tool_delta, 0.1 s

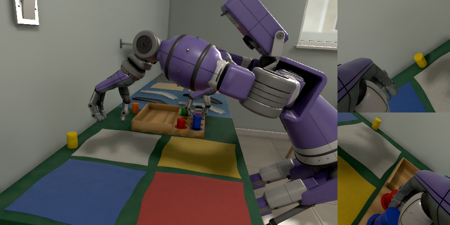R 134 305 963, 0 100 0, -100 0 9, 27, tips 15 26 124, 21 69 126, 4 68 125, -12 63 122. L -144 222 659, 0 100 0, 99 0 -14, 39, tips 15 -20 124, 21 -74 125, 4 -74 125, -12 -75 122. Base. Camera 385, 2 29 96, 100 -6 0

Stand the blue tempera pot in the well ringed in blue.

R501500503500500500485t501513497i499490498m500497499r500501500 L500500500500500500501t500500500i500500500m500501500r500500500
